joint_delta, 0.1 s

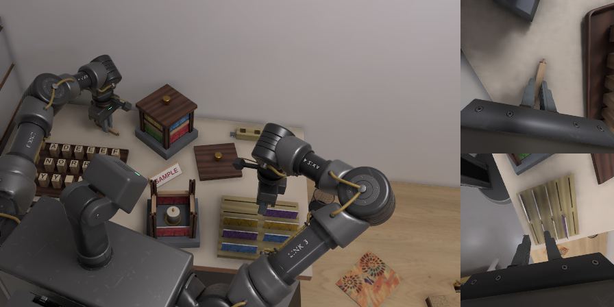R joints 133 36 -116 122 -73 30 -111, 441 -249 200, 0 0 -100, 97 24 0, 28. L joints 98 23 -128 48 -67 28 20, 668 375 -2, 0 0 -100, -99 16 0, 11. Torso joints 719. Base. Camera -323 -337 1266, 63 16 -76, 35 -93 10

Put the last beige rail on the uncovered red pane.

L502500500500499501499489 B500500500
